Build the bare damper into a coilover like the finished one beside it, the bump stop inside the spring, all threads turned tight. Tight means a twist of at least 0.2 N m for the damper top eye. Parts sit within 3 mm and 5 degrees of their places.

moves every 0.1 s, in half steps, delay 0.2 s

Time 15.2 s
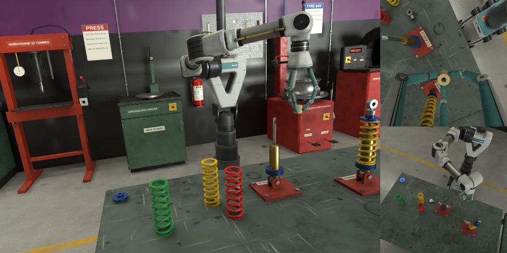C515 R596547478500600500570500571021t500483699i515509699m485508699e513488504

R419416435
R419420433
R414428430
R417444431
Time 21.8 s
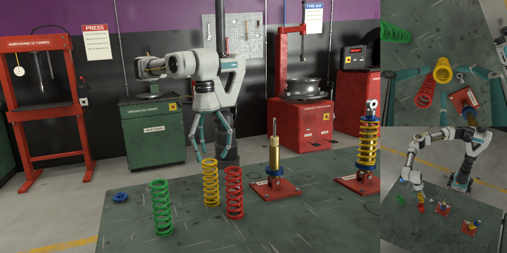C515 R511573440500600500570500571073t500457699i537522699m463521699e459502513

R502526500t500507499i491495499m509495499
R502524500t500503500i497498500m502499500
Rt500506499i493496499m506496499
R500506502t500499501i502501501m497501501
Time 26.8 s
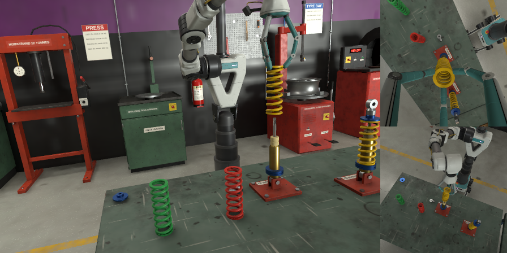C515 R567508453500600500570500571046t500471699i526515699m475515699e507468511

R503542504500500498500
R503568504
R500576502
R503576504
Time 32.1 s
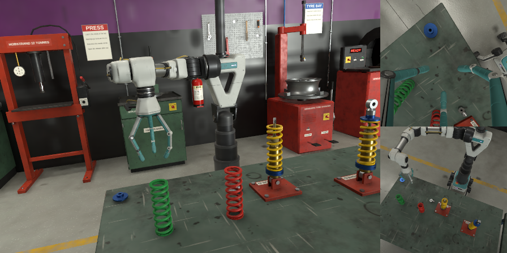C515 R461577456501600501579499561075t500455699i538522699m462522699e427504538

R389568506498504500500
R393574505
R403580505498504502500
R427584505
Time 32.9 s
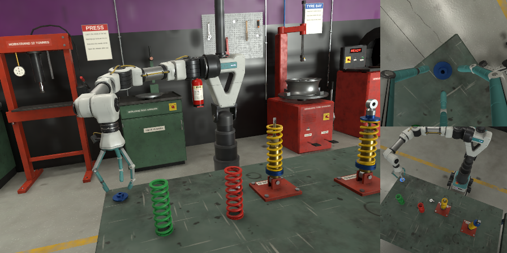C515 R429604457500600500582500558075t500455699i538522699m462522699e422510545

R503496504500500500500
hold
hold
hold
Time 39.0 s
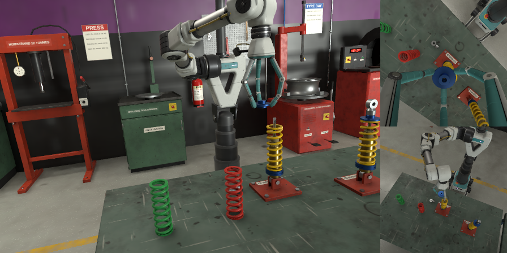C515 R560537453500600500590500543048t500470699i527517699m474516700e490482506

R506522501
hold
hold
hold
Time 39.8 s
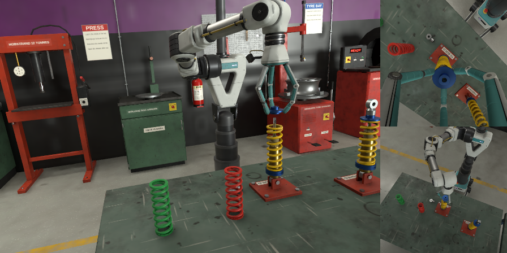C515 R568543453500600500590500543048t500470699i527516699m474516700e496484505

hold
R500506502
R500514502502500498500
R500520502
R500522502
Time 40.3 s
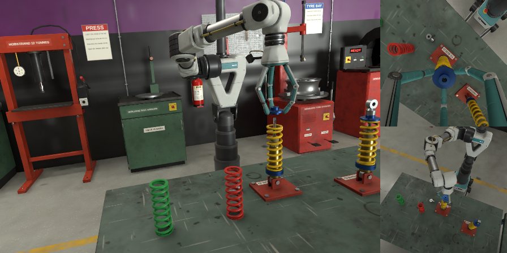C515 R568544453500600500590500543048t500470699i528516699m474516700e496485505

R500524502
R501530504
R501532504
R501532504
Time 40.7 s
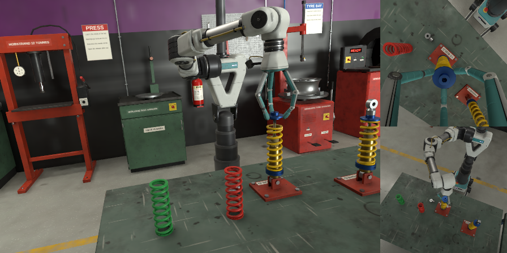C515 R567548453501600501590498543048t500470699i528516699m474516700e495487504

R503528504
R503524504t500510498i484492495m515491495
Rt500503500i495497499m505497499
R501506504t500499500i501500500m500501500
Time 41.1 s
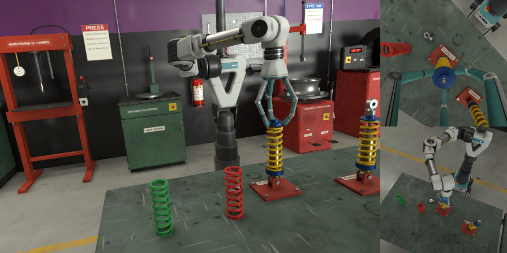C515 R567554453502600501590498543049t500470699i527516699m474516700e494490504

Ri501501500m499501500
Rt500499500i502501500m499501500
Rt500498500i502501500m499501500
Rt500494500i505503500m495503500
Rt500492500i505503500m493504500
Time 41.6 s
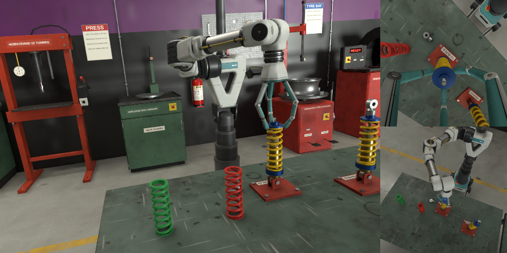C515 R567556453501600501590498543053t500468699i529517699m472517700e493491504

Rm494503500
Rm497501500
hold
hold
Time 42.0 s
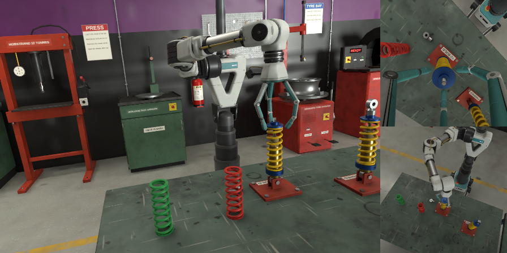C515 R567556453501600501590498543068t500460699i535520699m465521700e493491504

R494466501500502500500
R480440502t500503500i498499500m503498500
R448436504501506496500t500505500i496498500m504497500
R414462509501508496500m505497500
R393508507501510494500t500505500i496497500m505497500
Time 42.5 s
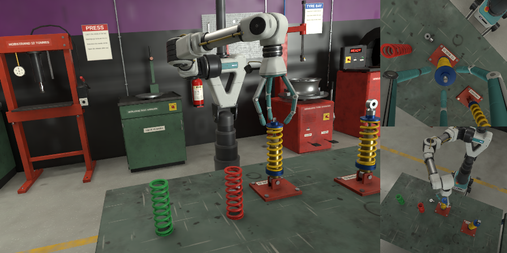C515 R565550453502600501591498542065t500461699i534520699m466520700e493489504

R393550507501510496500t500501500i499499500m502499500
R404582507503510495500t500506499i493496499m507496498e402544522
R416598507503510495500t500501500i498499500m501500500
R427606504503510493500t500504499i495497499m506497499
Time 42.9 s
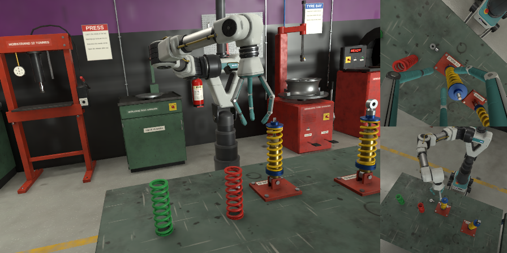C515 R548552454505600501593495537055t500466699i530517699m471517700e477490507

R438614504501510494500t500499501i502501501m498501501
R448620504501510496500
R458622504501510496500i502501501
R470624504501512496500
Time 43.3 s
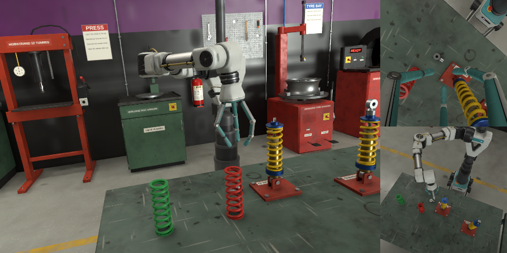C515 R535572454509600502595491531048t500469699i527515699m474515699e463499511

R478624502501510496500
R486616503501508496500
R495598503e502542500
R498562502
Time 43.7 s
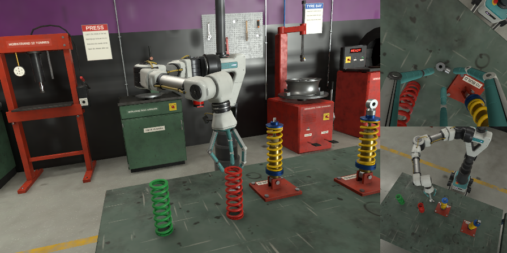C515 R530591454511599503596488525051t500468700i528516700m473516700e457509513

R503528504
R503504504
hold
hold
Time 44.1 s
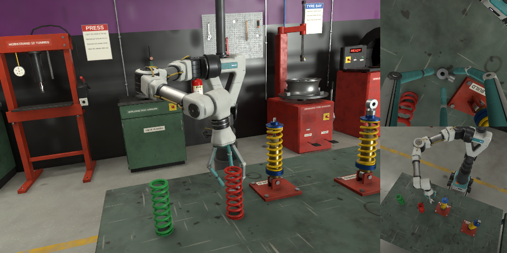C515 R529605454513599503596487523051t500468700i528516700m473516700e457514513

R504512499500496500500t500504500i497498500m503499500
R505528497500494500500t500504499i496497499m504498499
R505538497500494502500t500510498i488493497m512493497
R502536500t500503499i497499499m502498499
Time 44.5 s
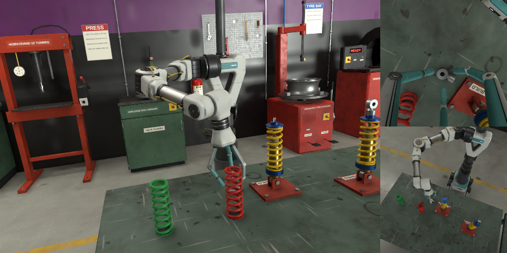C515 R530606454513599503596487524048t500470700i527515700m474515700e457515513

R500524502t500499501i501501501m498501501
Rm495503502
hold
Rt500503500i498499500m502499500
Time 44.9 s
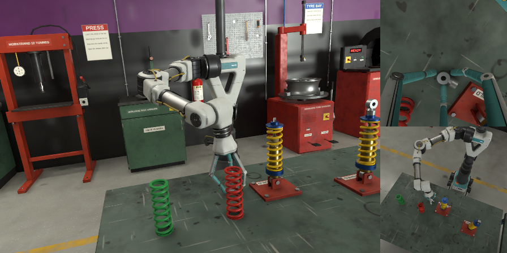C515 R530612454512599503596488526040t500473699i523513699m477513699e459518512

Rt500506500i496497500m504498500
Ri496497500m504498500
Rt500505500i496498500m504498500
Rt500506500i496498500m504498500
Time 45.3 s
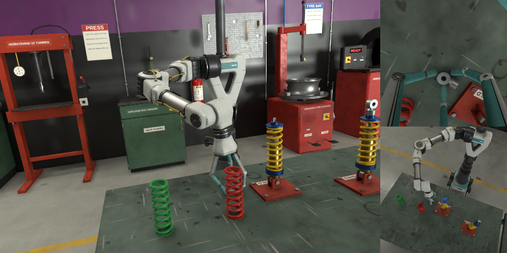C515 R530612454512599503596488526035t500477700i521512699m479512699e459518512

Rt500506500i496498500m504497500
Rt500502500i499499500m501499500
Rt500508497i490494496m510494496
Rt500515494i481488492m520488492
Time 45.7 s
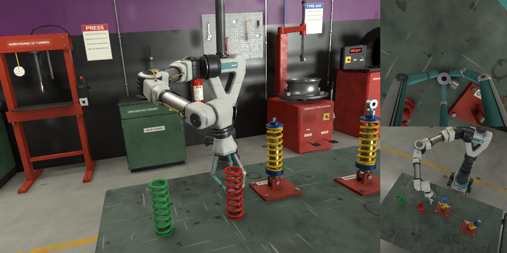C515 R530612454512599503596488526029t500481700i518511700m481511700e459518512

Rt500520492i475485489m525485489
Rm524486490
hold
Rt500517494m524486490
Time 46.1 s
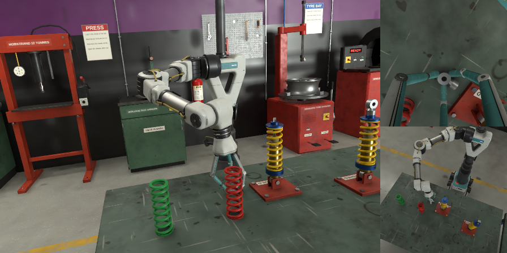C515 R530612454512599503596488526025t500483699i517510699m482511699e459518512

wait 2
R503466504497490495500
R503436504493478487500
R503414504487458476500
R503412505481444467500
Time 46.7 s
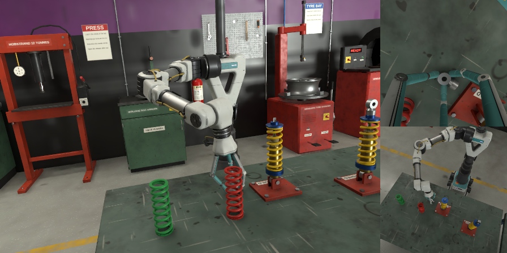C515 R530612454512599503596488527025t500483699i517510699m482511699e459518513

R505414505474432462500
R509416504468430462500
R511416504461430461500
R515418503458432462500
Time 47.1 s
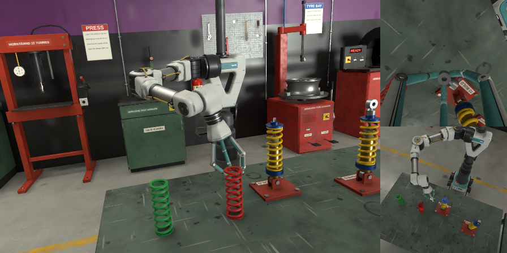C515 R532597454529596499579476556025t500483698i517510699m482511699e449515518

R517420503454434462500
R519420504450436465500
R521422504446438466500
R524422505444442466500
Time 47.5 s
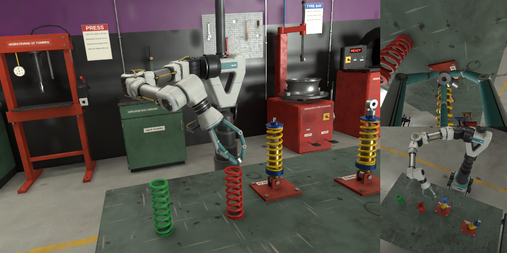C515 R535582454552585494543480588025t500483698i517510699m483511699e439517526

R527424505440446465500e473518530
R527426505436450466500
R529428504430452469500
R531428504429456470500
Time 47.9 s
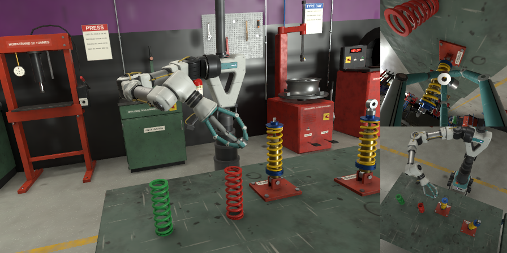C515 R540568454571570490507506600025t500483698i517510699m483511699e434520531

R535428503427460470500
R537430503425464470500
R540432504421470471500
R542434504419474472500
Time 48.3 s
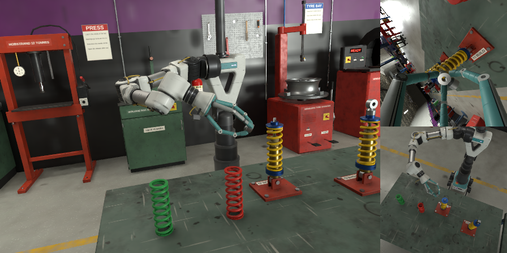C515 R547555454585550486486547587025t500483698i517510699m483511699e431524535

R546434505419480472500
R547436503417484472500
R554440503417488472500
R556454503419492474500
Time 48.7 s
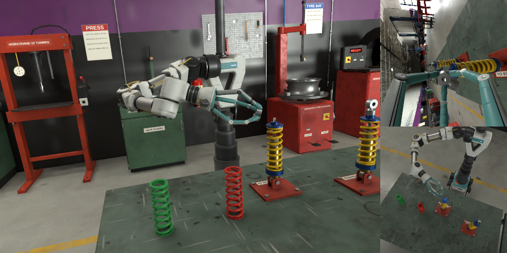C515 R553543454594530483484580558025t500483698i517510699m483511699e432533537

R549492502439496480500e547588503
R537532503461500488500
R521540502t500516495i476485490m525486490
R511522504493500497500
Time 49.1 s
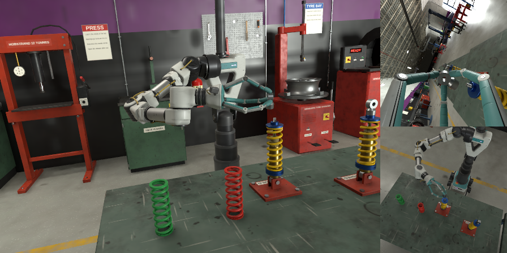C515 R564533453598504482498600508025t500483698i517511699m483511699e439548537

hold
hold
hold
R500502502489500504500
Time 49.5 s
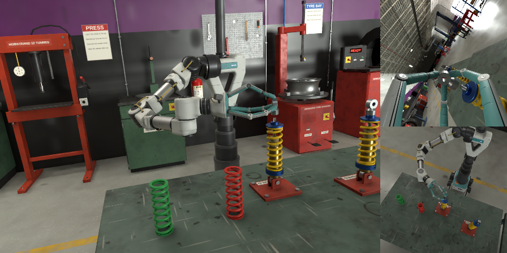C515 R566538453598500481500600500025t500483698i517511699m483511699e442554538

R500506502479500508500
R502510502479500508500
R502510502
R503510504
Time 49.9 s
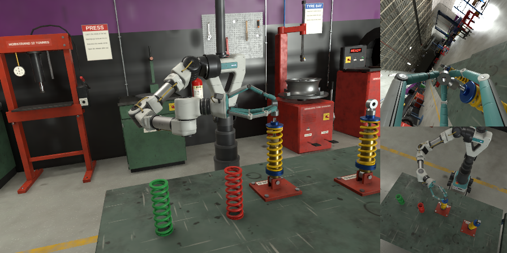C515 R566539453598501481498600493025t500483698i517511699m483511699e442554538

R501508504
R501508504
R501510504
hold
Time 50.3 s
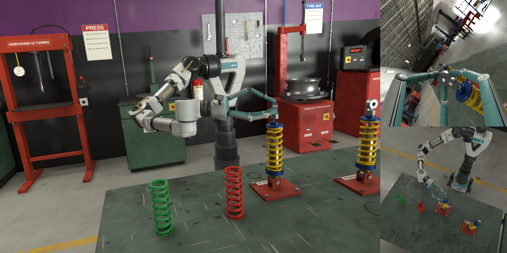C515 R566541453598502481496599490025t500483698i517511699m483511699e443555539

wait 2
Rt500512497i481489493m519489493
Rt500504499i493496498m507496498
Rt500499500i501500500m499500500
Ri501501500m499501500
R502498502t500499500i501501500m499501500
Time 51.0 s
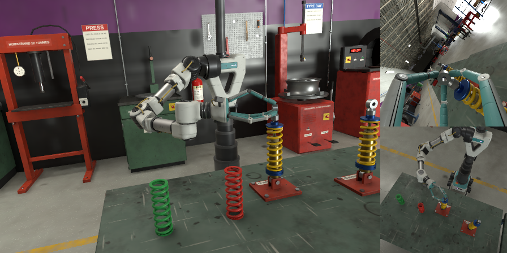C515 R566543453598502481496599490029t500481699i518511699m481511699e443556539

Rt500498500i501501500m498501500
Rt500494500i505503500m495503500
Rt500487500i509505500m491505500
Rt500490500i508504500m493503500
hold
R503496504501500504500m499500500
R504490501505500524500
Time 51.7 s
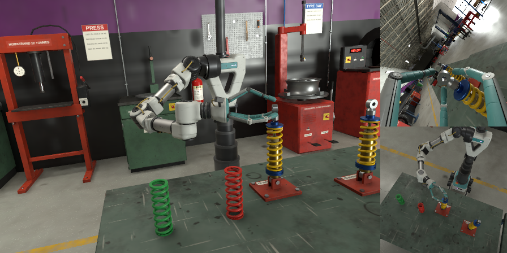C515 R566543453598502481496599490050t500469699i527516699m473516699e443556539

R506482499507500545500
R505476497511500565500e485366438
R508482498514500577500e514374428
R509488496517500584500e546382417
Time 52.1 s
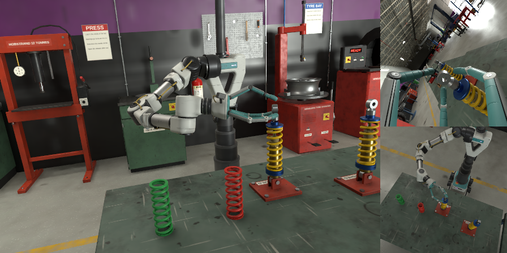C515 R567542453597513482485599492051t500468699i528516699m472516699e441548535

R509494494517502586500e572386412
R507498493515502583500e585392417
R503502493513502573500
R497510495508502549500
